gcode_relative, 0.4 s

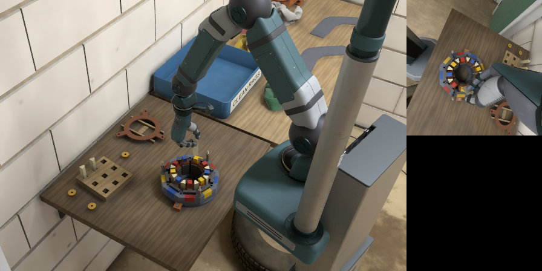R 442 18 172, -8 -60 -80, 11 79 -60, 8, tips 15 32 125, 25 54 125, 6 55 125. Base. Camera -300 812 1214, 48 -55 -68, -72 -70 5

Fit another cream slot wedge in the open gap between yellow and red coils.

G91 G1 X-13.4 Y-18.9 Z-22.9 A0.3 B-0.1 C10.4 S0.0
